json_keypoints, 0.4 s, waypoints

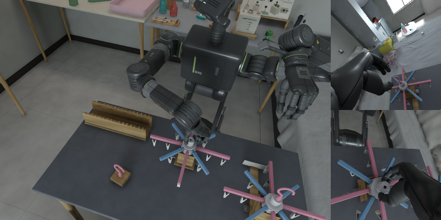R 485 55 150, 16 -13 -98, -79 58 -20, 28, tips 15 24 124, 23 67 125, 6 66 125, -10 40 66, -22 39 60. L 466 298 419, 34 7 -94, -87 -37 -34, 23, tips 15 -27 125, 24 -65 126, 7 -66 125, -10 -40 66, -22 -39 59. Base. Camera 1001 114 861, -64 -23 -73, -39 92 6
{"right": {"points": [466.6, 69.7, 267.6, 504.3, 40.6, 154.9, 466.5, 68.4, 145.2], "thumb": [14.7, 23.6, 124.4], "index": [23.3, 66.9, 125.2], "middle": [6.2, 66.0, 125.0], "ring": [-10.1, 40.4, 65.7], "little": [-21.6, 38.7, 59.6]}, "left": {"points": [425.8, 290.1, 532.1, 447.3, 290.1, 412.1, 484.8, 306.0, 426.6], "thumb": [15.2, -27.5, 124.5], "index": [23.9, -65.5, 125.5], "middle": [6.6, -65.9, 125.1], "ring": [-9.7, -39.9, 66.0], "little": [-21.6, -38.7, 59.1]}, "base": [0.0, 0.0, 0.000]}

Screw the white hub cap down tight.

{"right": {"points": [484.5, 79.1, 266.6, 488.8, 41.7, 151.9, 485.7, 67.7, 146.4], "thumb": [17.3, 53.7, 114.8], "index": [22.4, 55.7, 120.9], "middle": [6.1, 54.6, 119.6], "ring": [-10.1, 40.4, 62.7], "little": [-20.5, 38.9, 56.2]}, "left": {"points": [425.8, 289.5, 532.2, 447.1, 289.6, 412.1, 485.0, 305.7, 426.8], "thumb": [14.8, -27.1, 124.6], "index": [24.0, -65.4, 125.5], "middle": [6.6, -66.2, 125.6], "ring": [-9.7, -40.0, 65.9], "little": [-21.2, -38.9, 58.4]}, "base": [0.1, -0.1, 0.000]}
